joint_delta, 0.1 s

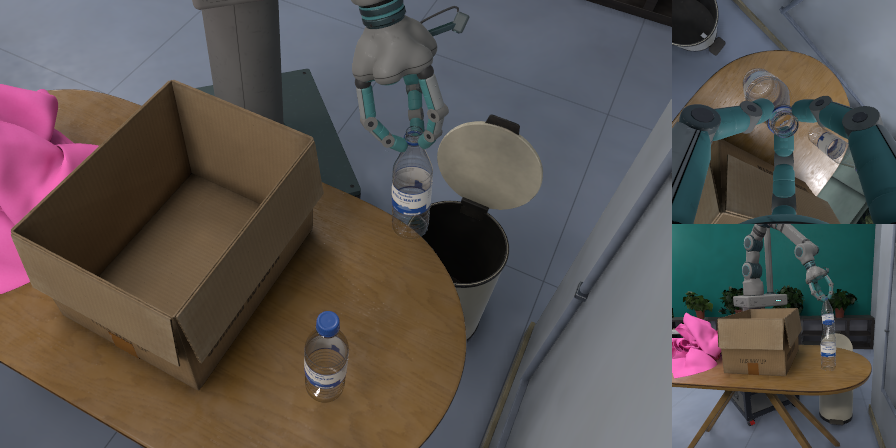R joints -18 10 20 100 11 24 40, 624 144 891, 39 21 -90, 81 -55 22, 22, tips 0 -22 179, 17 10 178, -18 10 179. Camera 1235 -194 1582, -56 20 -80, 30 95 4

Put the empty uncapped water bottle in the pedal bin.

R446490506520479483551485t500508496i492495496m510494495
